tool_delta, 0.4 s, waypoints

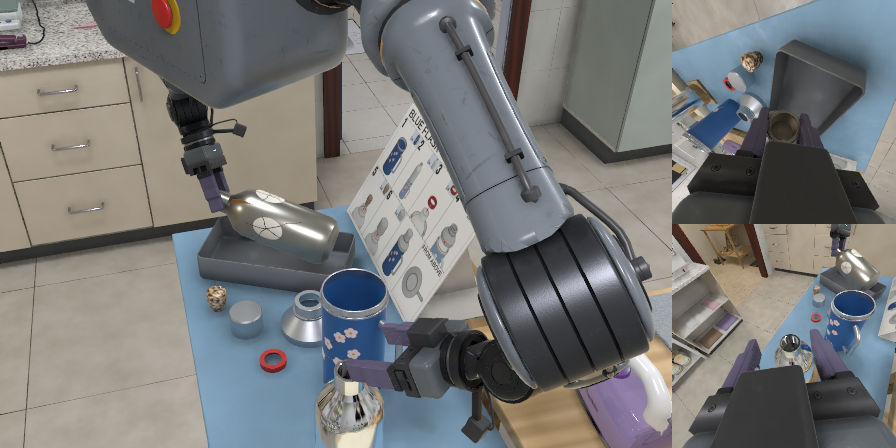R 47 695 679, -71 45 54, 60 0 80, 70. L -242 880 1283, 31 84 -45, 19 41 89, 40. Base. Camera 1030, 0 59 81, 100 1 0

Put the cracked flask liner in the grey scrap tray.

R500500500 L506509519502493500487 B500500500
